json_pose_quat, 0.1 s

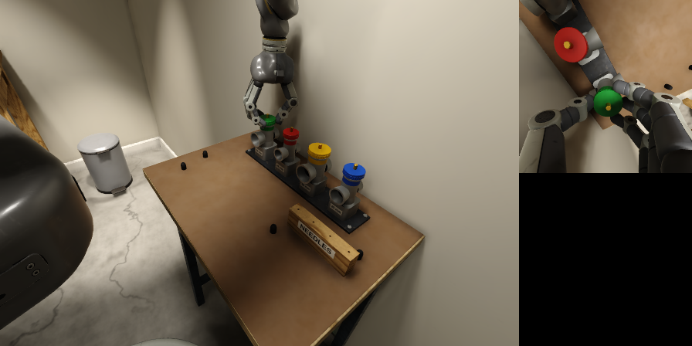R 693 89 135, -4 -1 -100, -65 76 2, 42, tips 0 -29 175, 30 20 175, 0 35 178, -30 20 174. Camera 118 -279 458, 65 45 -61, 58 -81 3
{"arm": {"position": [0.693, 0.089, 0.135], "rotation": [0.020, 0.345, -0.938, -0.003], "gripper": 0.042, "thumb": [0.000, -0.029, 0.175], "index": [0.030, 0.020, 0.175], "middle": [0.000, 0.035, 0.178], "ring": [-0.030, 0.020, 0.174]}}

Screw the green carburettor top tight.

{"arm": {"position": [0.690, 0.090, 0.136], "rotation": [0.019, 0.117, -0.993, -0.008], "gripper": 0.027, "thumb": [0.000, -0.021, 0.173], "index": [0.030, 0.025, 0.177], "middle": [0.000, 0.024, 0.176], "ring": [-0.030, 0.025, 0.176]}}
